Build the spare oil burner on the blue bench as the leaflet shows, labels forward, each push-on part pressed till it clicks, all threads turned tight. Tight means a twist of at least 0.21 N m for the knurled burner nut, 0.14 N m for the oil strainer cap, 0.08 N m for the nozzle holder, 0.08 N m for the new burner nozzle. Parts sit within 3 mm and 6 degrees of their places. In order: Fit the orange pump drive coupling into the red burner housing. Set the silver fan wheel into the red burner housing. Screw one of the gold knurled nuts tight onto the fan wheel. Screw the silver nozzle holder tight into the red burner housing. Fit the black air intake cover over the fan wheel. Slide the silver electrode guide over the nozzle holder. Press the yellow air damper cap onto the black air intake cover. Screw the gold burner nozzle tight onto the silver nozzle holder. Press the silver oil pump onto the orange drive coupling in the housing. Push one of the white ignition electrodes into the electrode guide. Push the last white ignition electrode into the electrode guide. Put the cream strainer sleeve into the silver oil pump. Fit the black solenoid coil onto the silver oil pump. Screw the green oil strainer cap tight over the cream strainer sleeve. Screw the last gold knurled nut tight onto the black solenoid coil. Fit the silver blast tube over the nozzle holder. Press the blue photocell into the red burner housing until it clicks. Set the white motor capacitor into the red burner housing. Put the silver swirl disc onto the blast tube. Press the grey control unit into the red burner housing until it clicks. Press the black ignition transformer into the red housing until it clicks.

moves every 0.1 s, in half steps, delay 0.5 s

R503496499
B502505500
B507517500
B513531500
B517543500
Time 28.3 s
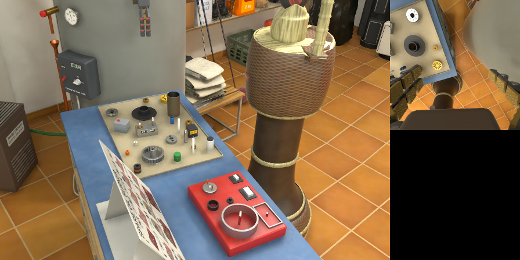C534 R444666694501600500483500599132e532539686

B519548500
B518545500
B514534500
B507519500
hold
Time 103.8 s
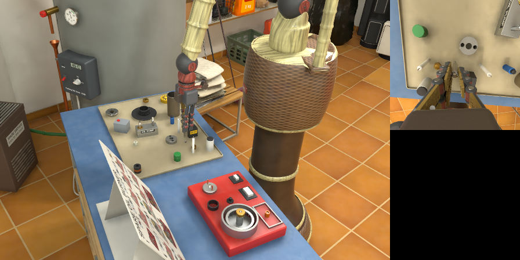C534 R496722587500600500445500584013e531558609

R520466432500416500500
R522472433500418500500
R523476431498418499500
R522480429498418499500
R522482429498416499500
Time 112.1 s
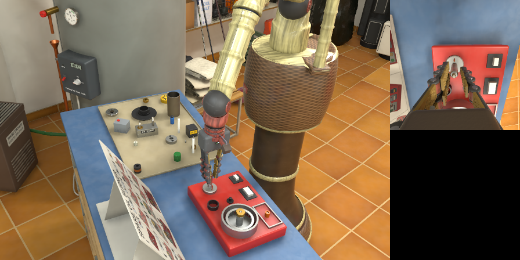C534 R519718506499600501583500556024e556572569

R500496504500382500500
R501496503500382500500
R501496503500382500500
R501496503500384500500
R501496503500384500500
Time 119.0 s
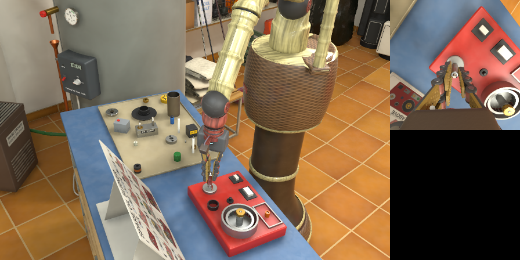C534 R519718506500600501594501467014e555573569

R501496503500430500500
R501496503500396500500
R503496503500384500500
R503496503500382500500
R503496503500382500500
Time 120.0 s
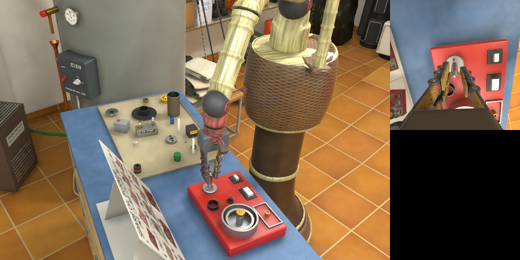C534 R519718506499600501588500548023e555572569

R503496503500382500500
R500496504498382499500
R500496504498382499500
R500496504500384500500
R501494503499382502500
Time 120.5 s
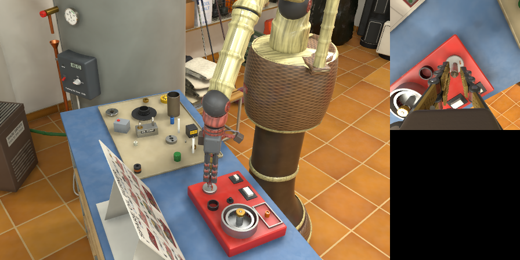C534 R519718506499600500503500600023e555571569

R502494501499382502500
R502496501500382500500
R501496503502382501500
R499496502500382500500
R502496501500382500500
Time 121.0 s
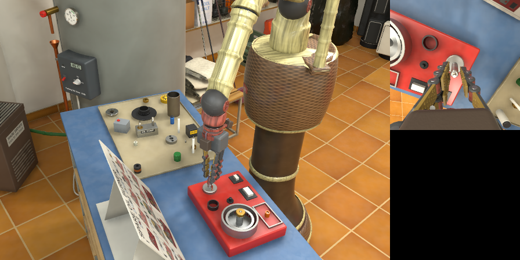C534 R518718506500600499416501554023e554571570

R501496503500382500500
R503496503499382502500
R503496503499382502500
R504496502500382500500
R502496501500382500500
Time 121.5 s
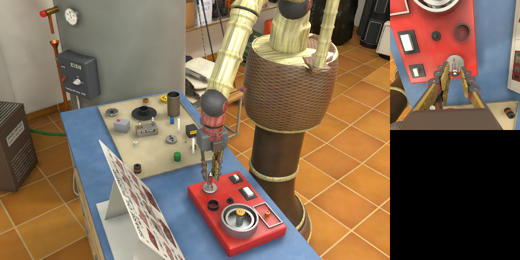C534 R518718506501600500411501455023e554572569

R502496501500384500500
R504498502500384500500
R504496502500408500500
R503496503500450500500
hold
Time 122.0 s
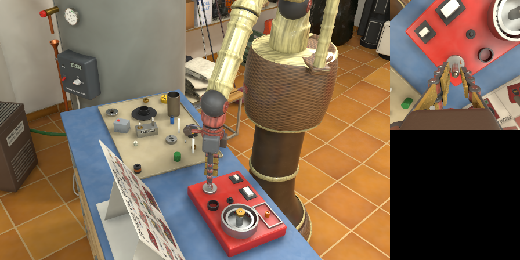C534 R518718506501600501494501400023e555572569

hold
R501496503500500500488
hold
hold
Re493504491
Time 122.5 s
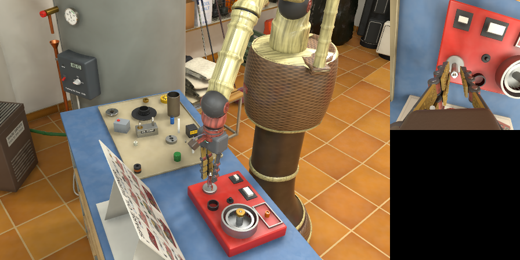C534 R519718505500600501570501428023e555572569

hold
hold
hold
R501496503500502500496
R501496503500526500505
R501496503499568502500
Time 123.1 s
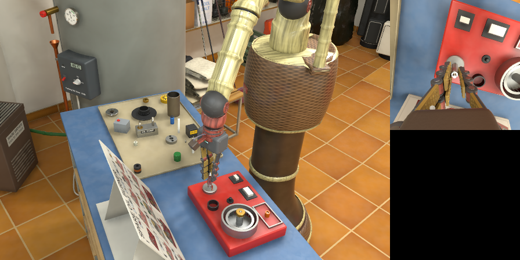C534 R519718506500600502570501429015e555572569

R501496503499602502500
R501496503500616500500
R501496503498618499500
R501496503500618500500
R500496504500618500500
R500496504500618500500
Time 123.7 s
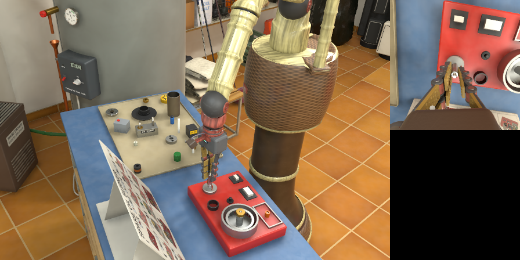C534 R518718506501600501554501416014e554572568

R502496505500618500500
R502496505500618500500
R502496505500618500500
R502496505500618500500
R502496505500618500500
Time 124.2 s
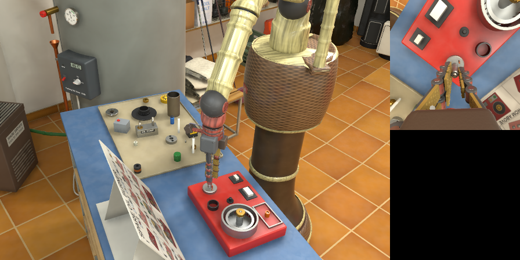C534 R518718506501600500456501410014e554572569

R503496503500618500500
R503496503500618500500
R505496504500618500500
R505496504500618500500
R505496504500618500500
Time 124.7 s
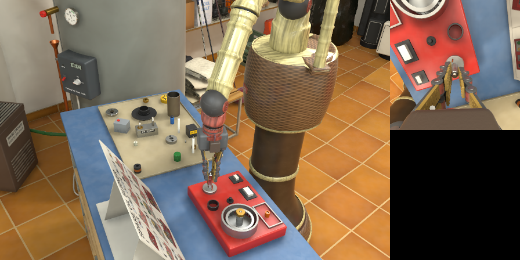C534 R518718506500600499400500493014e554571569

R505496504500618500500
R503496503500618500500
R503496503500618500500
R503496503500618500500
R504496502500618500500
